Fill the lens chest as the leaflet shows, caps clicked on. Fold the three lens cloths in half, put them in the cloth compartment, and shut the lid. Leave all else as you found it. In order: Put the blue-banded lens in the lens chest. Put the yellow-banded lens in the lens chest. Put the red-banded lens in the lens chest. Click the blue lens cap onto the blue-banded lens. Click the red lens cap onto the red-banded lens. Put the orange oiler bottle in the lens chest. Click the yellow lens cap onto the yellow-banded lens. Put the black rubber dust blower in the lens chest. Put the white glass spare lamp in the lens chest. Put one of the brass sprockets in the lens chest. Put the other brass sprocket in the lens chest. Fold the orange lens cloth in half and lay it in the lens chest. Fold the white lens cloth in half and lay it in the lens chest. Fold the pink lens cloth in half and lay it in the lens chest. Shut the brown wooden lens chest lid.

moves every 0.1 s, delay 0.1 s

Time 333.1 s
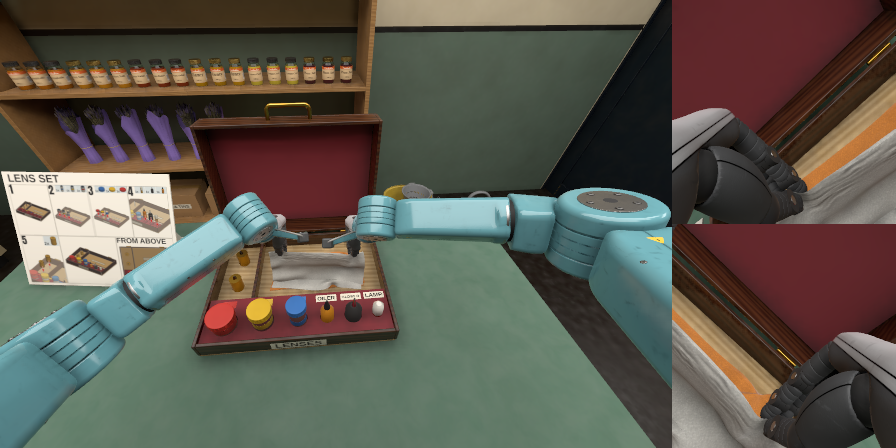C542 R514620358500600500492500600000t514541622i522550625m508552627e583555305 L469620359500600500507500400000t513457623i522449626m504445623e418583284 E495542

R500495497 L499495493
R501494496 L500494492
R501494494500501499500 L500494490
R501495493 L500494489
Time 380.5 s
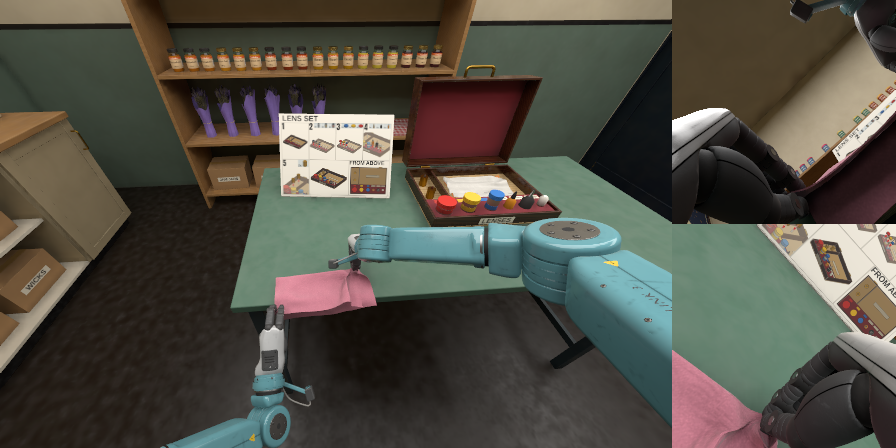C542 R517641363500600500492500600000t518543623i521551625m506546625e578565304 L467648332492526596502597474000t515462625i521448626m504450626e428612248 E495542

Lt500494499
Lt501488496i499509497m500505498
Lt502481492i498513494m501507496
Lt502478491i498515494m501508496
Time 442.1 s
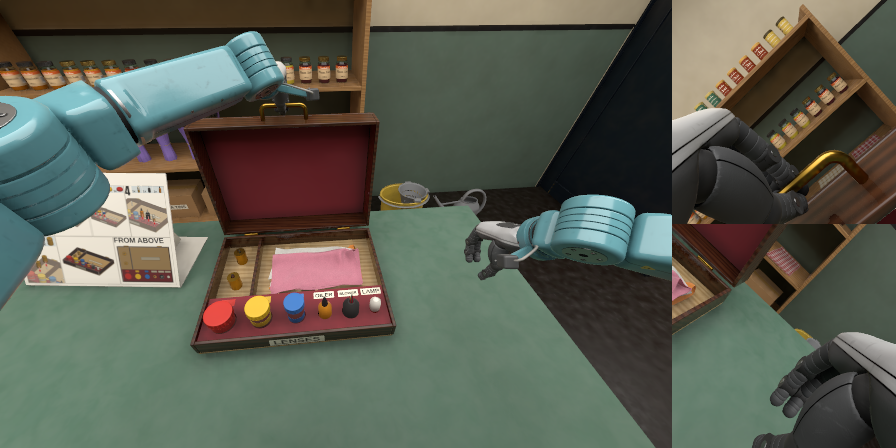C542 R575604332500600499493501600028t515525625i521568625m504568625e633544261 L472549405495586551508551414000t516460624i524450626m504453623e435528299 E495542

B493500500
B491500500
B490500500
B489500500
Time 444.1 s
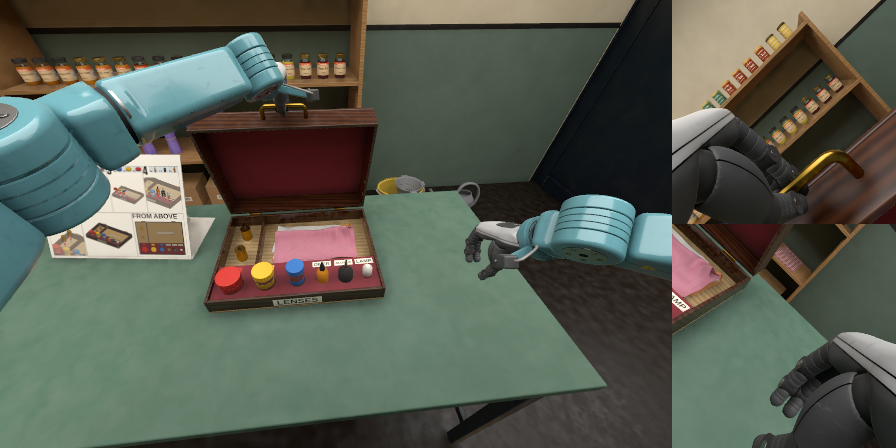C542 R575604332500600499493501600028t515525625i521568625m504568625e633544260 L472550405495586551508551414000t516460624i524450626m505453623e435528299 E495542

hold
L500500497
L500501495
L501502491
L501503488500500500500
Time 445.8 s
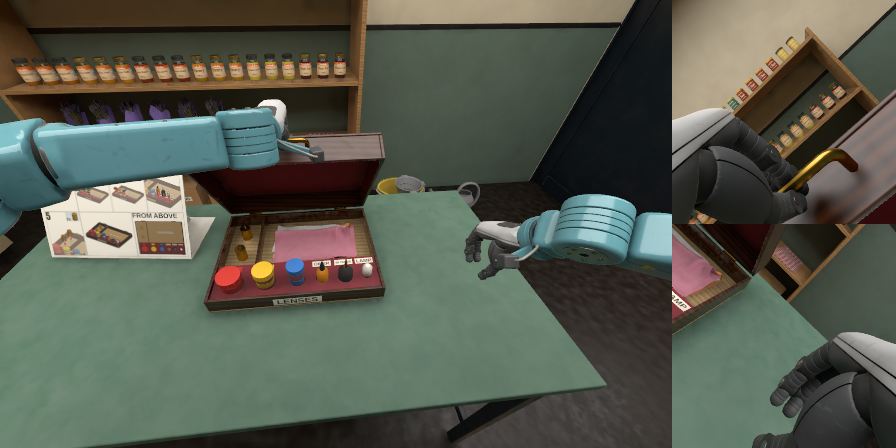C542 R575603332500600499493501600028t515525625i521568625m504568625e633544261 L475560376495580559508559420000t516459624i524450626m504454623e413533294 E495542

L502514477502501500500e492505497
L502515477502500501500e494506498
L502515477502500501500e496509499
L502515479502500501500e496509499
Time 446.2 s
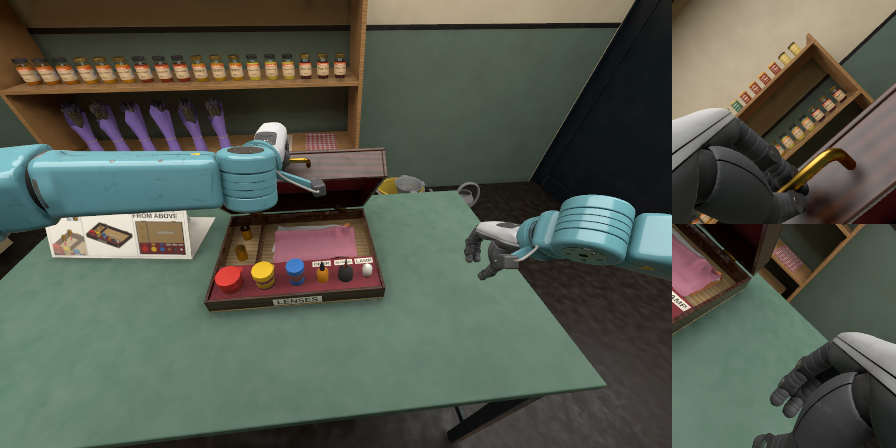C542 R575604332500600499493501600028t515525625i521568625m504568625e633544261 L476566367495579562507562422000t516459624i524450625m504454623e411535293 E495542

L502515480502500500500e499508500
L502514482502500500500
L502512485i496514494
L501509488501500501500
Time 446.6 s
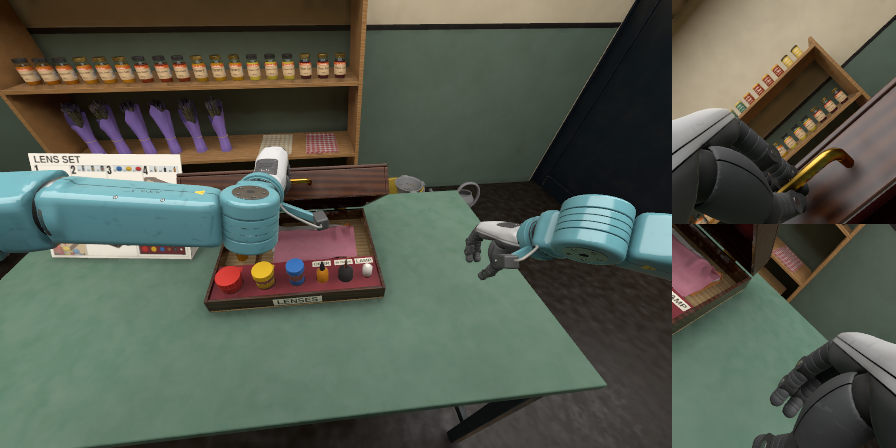C542 R575603332500600499493501600028t515525625i521568625m504568625e633544261 L476573358495576565507565424000t516459624i524450625m504454623e410539293 E495542

L501506492
L501503495t502481492i493514494
hold
L501499498
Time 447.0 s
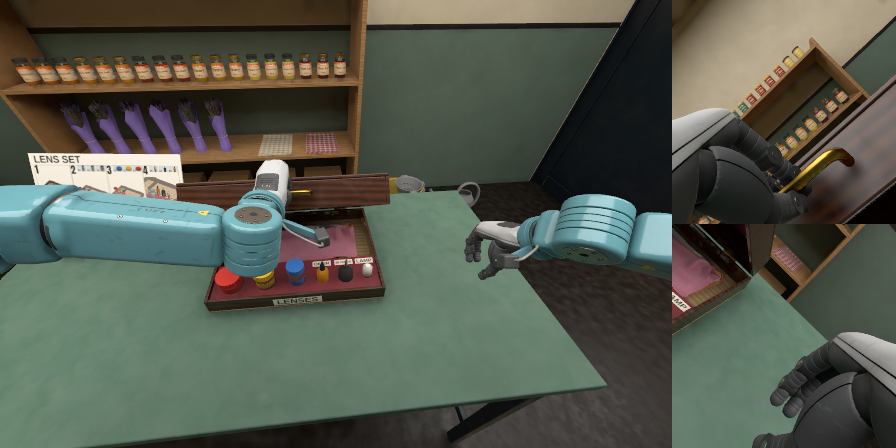C542 R575603332500600499493501600028t515525625i521568625m504568625e633544261 L477575356494576565507566425000t517460624i526452625m504455622e410541293 E495542

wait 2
L501500498
L501502496501501500500
L501505494
L501508492502500500500
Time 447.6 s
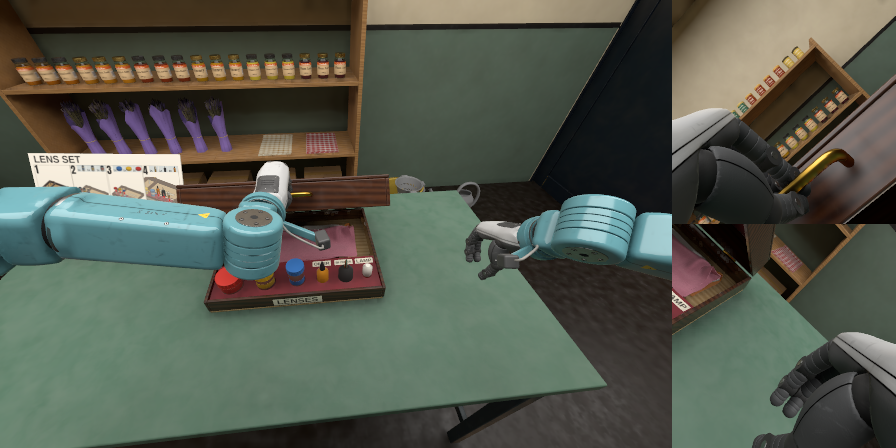C542 R575603332500600499493501600028t515525625i521568625m504568625e633544261 L477576355494575566507566425000t517461624i525452625m504455622e410541293 E495542

L501511489502500501500t503479491
L501515487502501501500e502508500
L502518485502501500500e502510500
L502519485503500500500e504512501
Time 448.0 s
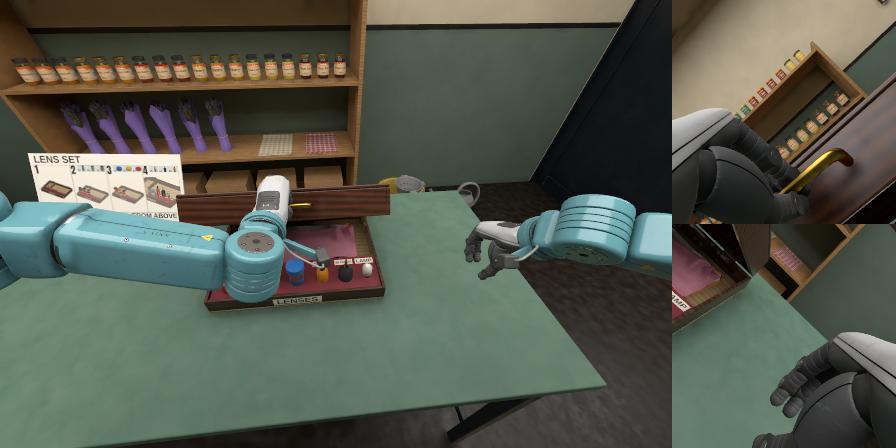C542 R575604332500600499493500600028t515525625i521568625m504568625e633544261 L477582351494573568506568427000t517461624i525452625m504456622e411546293 E495542

L502520485503500501500
L501520486503500501500
L501521486502500501500
L501521487502500501500t504479491i494513494
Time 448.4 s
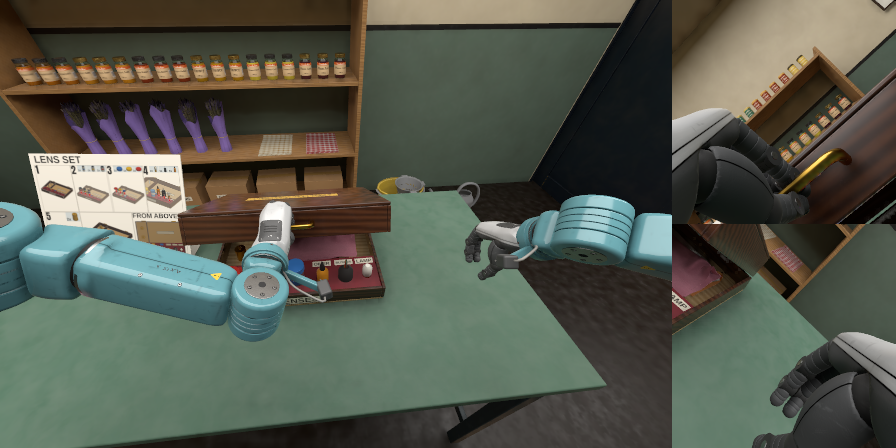C542 R575604332500600499493501600028t515525625i521568625m504568625e633544261 L478590345494570571506572431000t517461624i525452625m504456622e412553293 E495542

L501522488503500501500e507515500
L501522488503500501500e508514500
L501523489502500501500
L501523490502500500500e504522495
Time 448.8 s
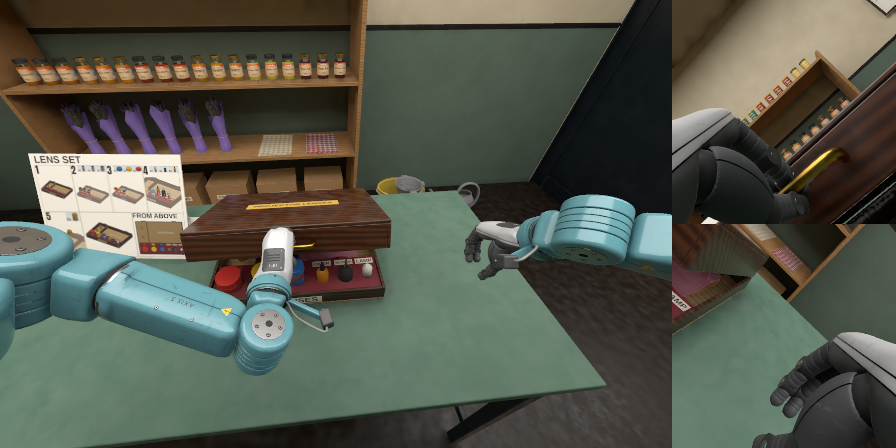C542 R575604332500600499493500600028t515525625i521568625m504568625e633544261 L478599340493567574506575434000t517461624i524452625m504456622e415560293 E495542

L501523491503500500500e501527492
L501523491e500529489
L501523492503500501500e500529488
L501523493503501501500e500528486
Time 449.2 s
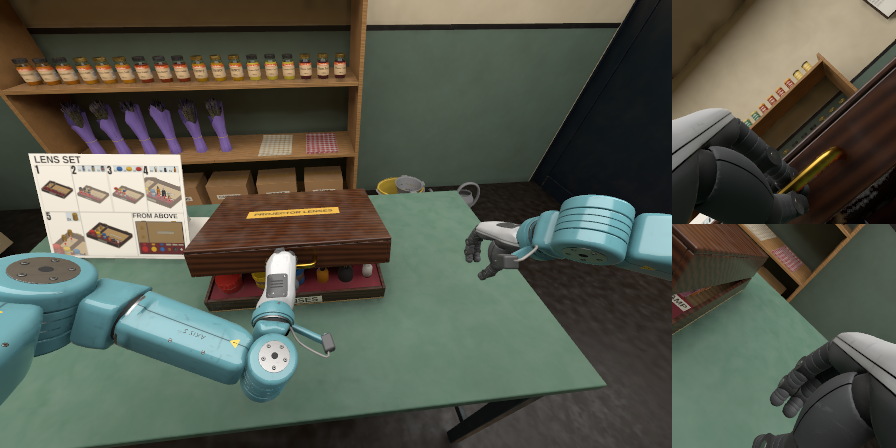C542 R575604332500600499493501600028t515525625i521568625m504568625e633544261 L478609336493564577506577436000t517461624i524452625m504456622e416572289 E495542

L501522494503501500500e500526486
L500520495502500500500e500523486
L500517496e501519488
L500513497501500500500e501514490
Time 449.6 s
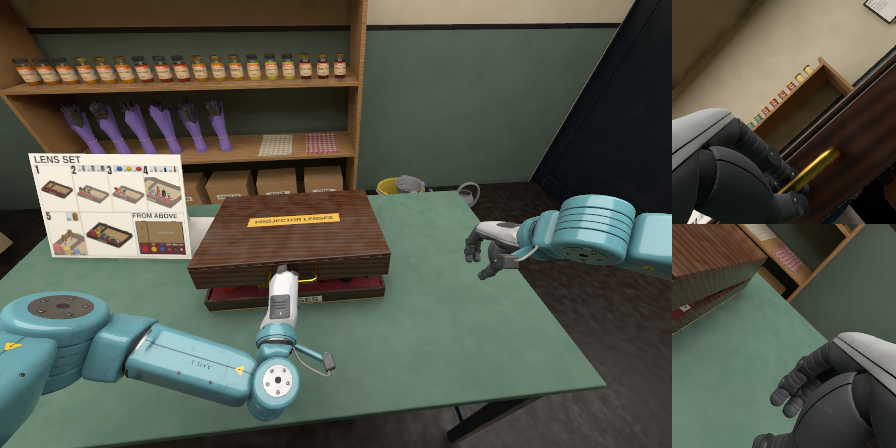C542 R575603332500600499493501600028t515525625i521568625m504568625e633544261 L479617334493561579505579439000t517460624i524452625m504456622e416580284 E495542

L500509498e500510493
L500505499e500508494
L500502499
Lt505479491i496512494
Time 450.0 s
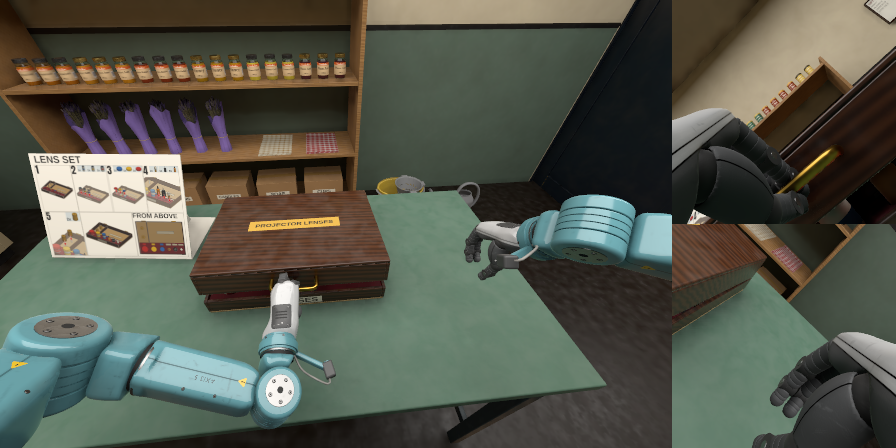C542 R575604332500600499493501600028t515525625i521568625m504568625e633544261 L479622333493560580506580440000t517460624i524452625m504456622e416585281 E495542

L500500500500500501500
hold
Lt505479491i495513494
hold
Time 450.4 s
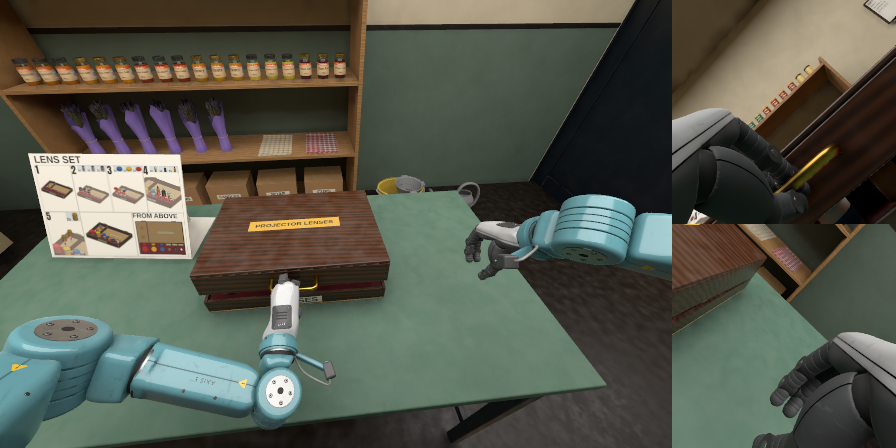C542 R575604332500600499493500600028t515525625i521568625m504568625e633544261 L479622333493560580505580441000t518459623i525452625m504456622e416585281 E495542

Li495514494
L501500499
L501501499
L499502499500500500500i500513495
L499503499
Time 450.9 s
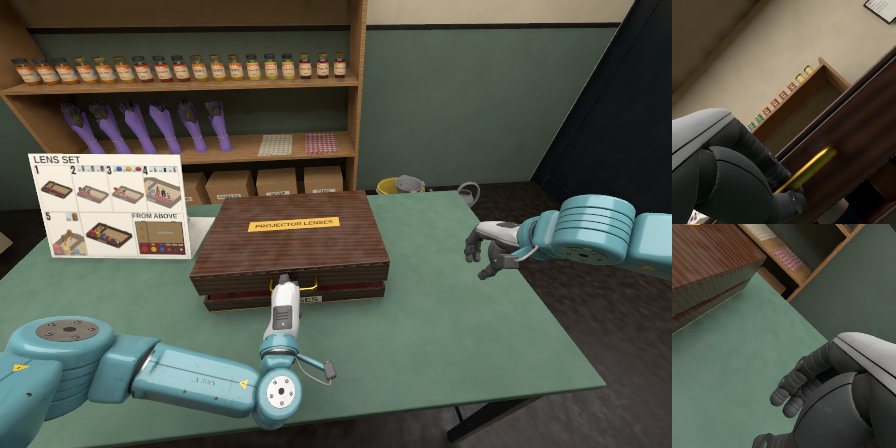C542 R575604332500600499493501600028t515525625i521568625m504568625e633544261 L479622333493560580505580441000t516459623i518450625m504456622e416585280 E495542

L499504499t503481492i500514494
L500504499i497515494
L501505498i496515493
L501504498i494515493
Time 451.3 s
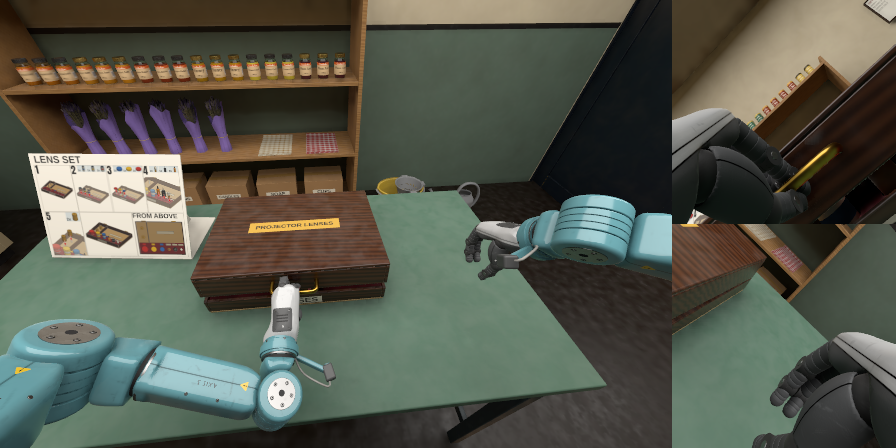C542 R575604332500600499493501600028t515525625i521568625m504568625e633544261 L478624333493560580505580441000t517459623i526452625m504456622e416586280 E495542

L501504498
L500505499t502483493i498514494
L500505499
L500504499t504482493i499514494
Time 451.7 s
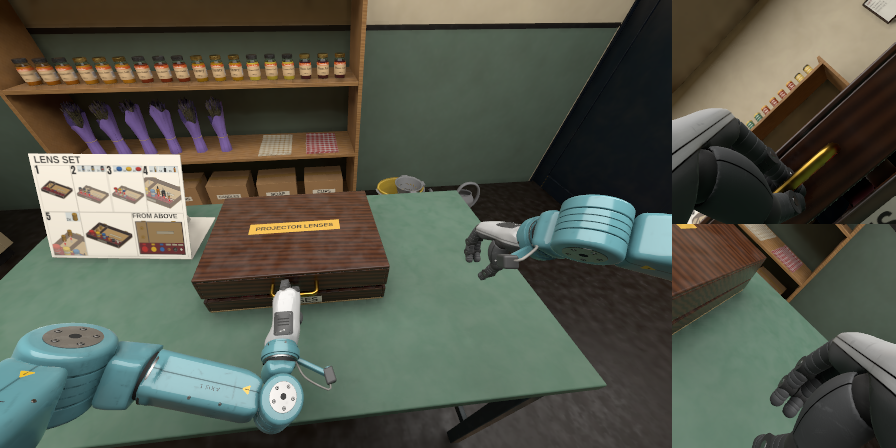C542 R575604332500600499493501600028t515525625i521568625m504568625e633544261 L479626332493559580505580441000t515458623i521450625m504456622e417587279 E495542

L500504499
L500504499t503481492
L499504499t502482493
L499505499
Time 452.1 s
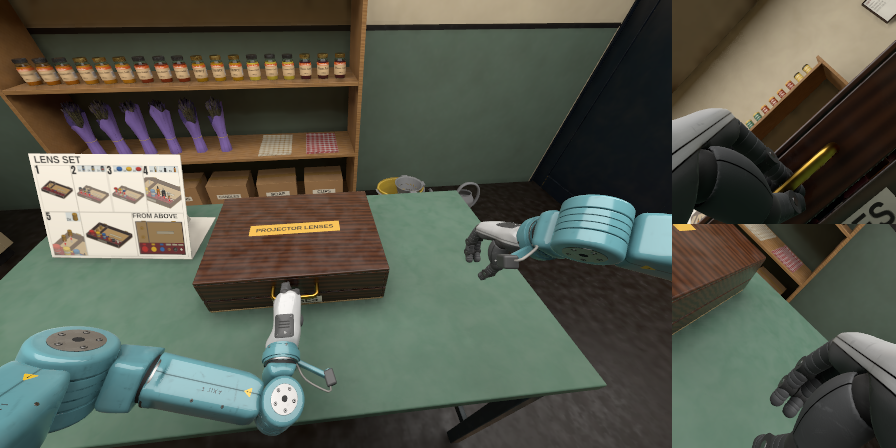C542 R575604332500600499493501600028t515525625i521568625m504568625e633544261 L479629332493559580505580441000t515458623i520450625m504455622e418589278 E495542

L499505499
L500505499
L500506499
L500500500i500516493m501502499
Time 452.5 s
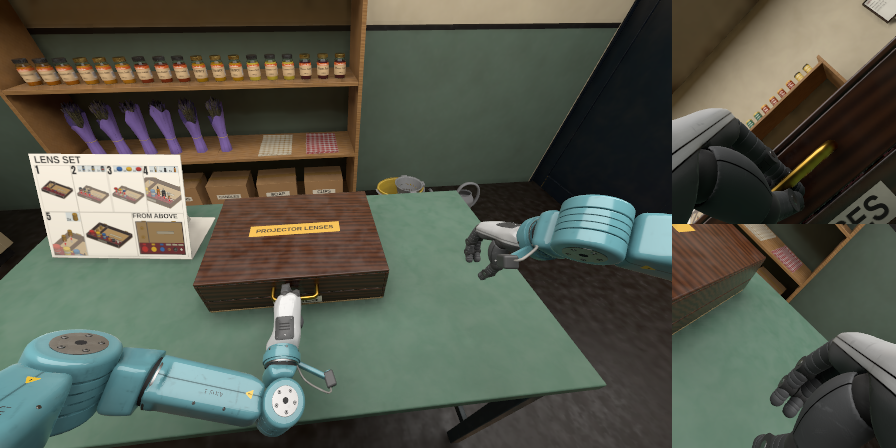C542 R575604332500600500493500600028t515525625i521568625m504568625e633544261 L479630332493559580505581441000t515456623i520448626m504454623e418590278 E495542

hold
L500499499t504484493i500516494
Li501515494m500503499
hold
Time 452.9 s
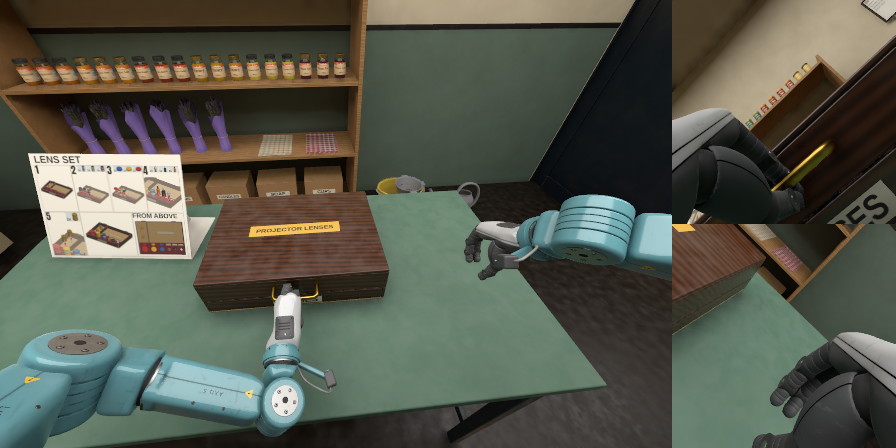C542 R575604332500600499493501600028t515525625i521568625m504568625e633544261 L479630332493560580505580441000t515456623i520448626m505454623e418589278 E495542

hold
Lt502483493i495517493m500503499
Lt502483492i493517492
hold
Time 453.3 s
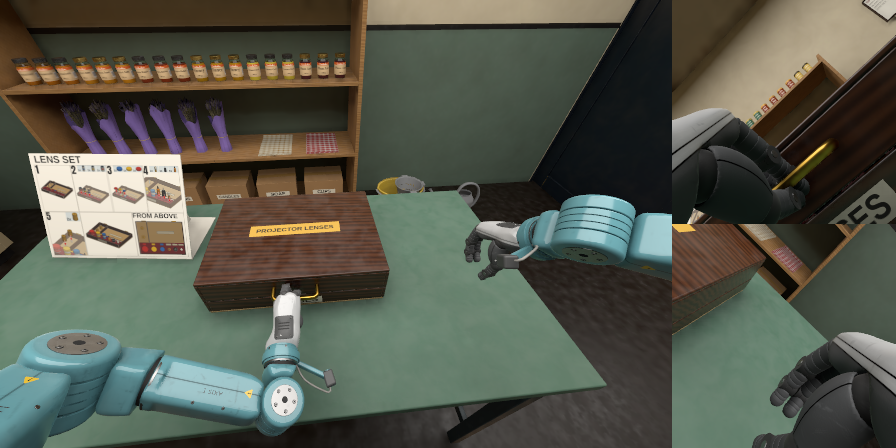C542 R575604332500600499493501600028t515525625i521568625m504568625e633544261 L479630332493560580505580441000t516456623i522449626m504456623e418589278 E495542

Li497516493
L501501498
L501502498i496516493
L501502498i495517493
L501503498t503484493
